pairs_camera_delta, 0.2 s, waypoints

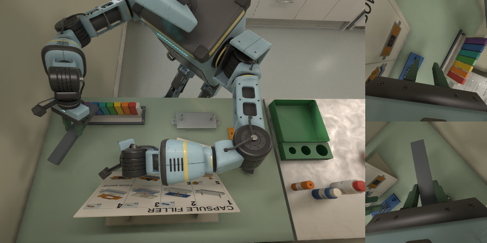R -386 31 668, -25 73 64, -89 -43 14, 35. L -207 117 696, -38 4 92, -24 -97 -6, 34. Base. Camera 799, 6 -41 -91

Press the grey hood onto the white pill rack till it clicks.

R: position x=+23 y=-46 z=-9 rotation rx=+0.7 ry=+6.0 rz=+12.7 grip=-8 | L: position x=+0 y=+0 z=+0 rotation rx=+0.0 ry=+0.0 rz=+0.0
